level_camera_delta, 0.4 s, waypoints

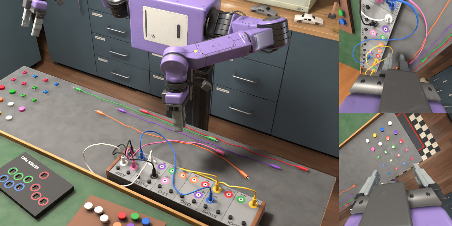R -554 722 1463, -34 90 -26, -60 0 80, 94. L 30 807 962, 7 97 -21, 28 19 94, 20. Base. Camera 972, 0 62 79, 100 0 0

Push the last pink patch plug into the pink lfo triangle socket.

R500500500 L569525562487517454500 B500500500
